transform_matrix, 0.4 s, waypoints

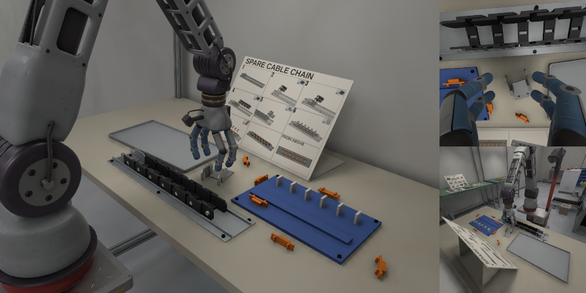R 733 29 919, 0 0 -100, 4 100 -1, 66, tips 18 -41 146, 18 41 146, -18 41 146, -18 -41 146. Base. Camera 154 -574 1341, 64 64 -42, 71 -70 3
matrix: -0.999 0.041 -0.003 0.733 0.041 0.999 -0.005 0.029 0.003 -0.005 -1.000 0.919; gripper: 0.066; thumb: 0.018 -0.041 0.146; index: 0.018 0.041 0.146; middle: -0.018 0.041 0.146; ring: -0.018 -0.041 0.146
base: 0.000 0.000 0.000

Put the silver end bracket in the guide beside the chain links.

matrix: -0.963 -0.269 -0.003 0.753 -0.269 0.963 -0.005 0.042 0.004 -0.004 -1.000 0.898; gripper: 0.067; ring: -0.018 -0.042 0.146
